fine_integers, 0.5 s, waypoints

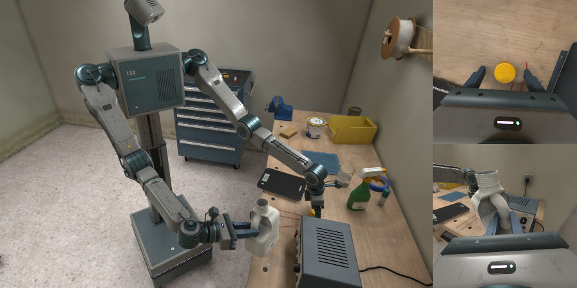R 813 70 1081, 32 93 -15, 94 -31 12, 23. L 769 461 901, 13 16 -98, 77 -64 0, 85. Camera 1218 -298 1768, -72 41 -55, 50 87 0
81343,6976,108057,-15320,-12364,-14326,2271,76903,46128,90128,-27559,-12854,-2846,8542

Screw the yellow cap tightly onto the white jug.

81340,6914,108046,-15281,-12345,-14350,1615,77043,46129,90135,-27573,-12864,-2979,6642
